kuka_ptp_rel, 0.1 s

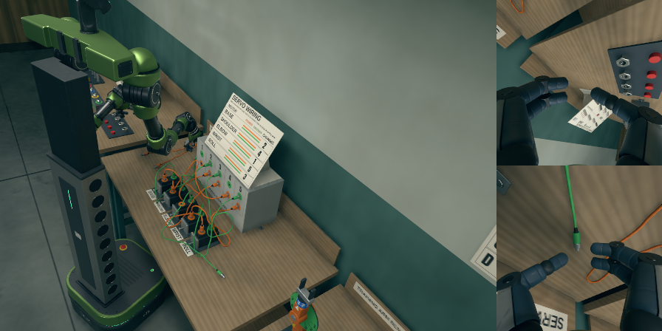R joints -24 18 70 -37 -76 -93, 594 -54 68, 8 10 -99, -58 81 3, 29, tips 0 -24 129, 12 23 130, -12 23 131. L joints 5 -18 132 -34 -97 -51, 442 321 229, 66 10 -74, -52 77 -36, 30, tips 0 24 129, 12 -23 131, -12 -23 131. Torso joints 763. Base. Camera -805 -1293 1359, 69 42 -59, 59 -80 11

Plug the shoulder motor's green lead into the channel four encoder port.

R: PTP_REL {A1 0.00, A2 0.36, A3 -1.83, A4 -0.31, A5 1.16, A6 0.95}
R: GRIP(29.2)
L: GRIP(30.2)
